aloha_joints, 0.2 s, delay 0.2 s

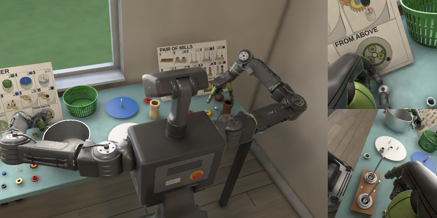R joints 88 87 -73 104 132 -96 -51, 307 -359 218, -25 4 -97, 18 98 -1, 72, tips 15 -12 123, 16 106 124, 6 44 74, -10 40 66, -21 39 59. L joints 83 64 -110 66 134 -29 -17, 567 427 6, 2 -37 -93, -100 -1 -2, 5, tips 18 -32 106, 18 -61 107, 6 -45 63, -10 -42 56, -22 -42 51. Torso joints 371. Base. Camera -544 293 1079, 68 -29 -67, -34 -94 6
[1.441, 1.115, -1.914, 1.149, 2.333, -0.507, -0.305, 0.06, 0.018, -0.032, 0.106, 0.018, -0.061, 0.107, 0.006, -0.045, 0.063, -0.010, -0.042, 0.056, -0.022, -0.042, 0.051, 1.529, 1.515, -1.282, 1.807, 2.304, -1.670, -0.888, 0.75, 0.015, -0.012, 0.123, 0.016, 0.106, 0.124, 0.006, 0.044, 0.074, -0.010, 0.040, 0.066, -0.021, 0.039, 0.059, 0.371, 0.000, 0.000, 0.000]

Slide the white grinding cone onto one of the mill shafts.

[1.452, 1.122, -1.901, 1.146, 2.329, -0.569, -0.328, 0.04, 0.018, -0.033, 0.106, 0.018, -0.061, 0.107, 0.006, -0.045, 0.062, -0.011, -0.042, 0.057, -0.021, -0.041, 0.052, 1.530, 1.516, -1.281, 1.808, 2.305, -1.671, -0.888, 0.75, 0.015, -0.012, 0.123, 0.015, 0.105, 0.124, 0.006, 0.043, 0.074, -0.010, 0.040, 0.065, -0.021, 0.039, 0.060, 0.371, 0.000, 0.000, -0.001]
